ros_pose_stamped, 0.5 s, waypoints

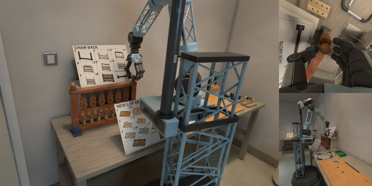R 514 142 1087, -2 1 -100, -83 -56 1, 46, tips 0 -33 176, 30 31 178, 0 36 178, -30 31 178. Base. Camera -726 640 1469, 85 -38 -35, -39 -92 6
pose: {position: {x: 0.5144, y: 0.1421, z: 1.0871}, orientation: {x: 0.882, y: -0.471, z: -0.009, w: 0.000}}
gripper: {position: 0.0460}
thumb: {thumb_x: 0.0000, thumb_y: -0.0332, thumb_z: 0.1760}
index: {index_x: 0.0303, index_y: 0.0307, index_z: 0.1785}
middle: {middle_x: 0.0000, middle_y: 0.0361, middle_z: 0.1782}
ring: {ring_x: -0.0303, ring_y: 0.0311, ring_z: 0.1782}
base: {forward: 0.0000, left: 0.0000, turn_left: 0.000}

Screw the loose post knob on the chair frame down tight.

pose: {position: {x: 0.5145, y: 0.1417, z: 1.0875}, orientation: {x: 0.982, y: -0.186, z: -0.008, w: -0.005}}
gripper: {position: 0.0458}
thumb: {thumb_x: 0.0000, thumb_y: -0.0329, thumb_z: 0.1761}
index: {index_x: 0.0303, index_y: 0.0306, index_z: 0.1785}
middle: {middle_x: 0.0000, middle_y: 0.0362, middle_z: 0.1781}
ring: {ring_x: -0.0303, ring_y: 0.0313, ring_z: 0.1780}
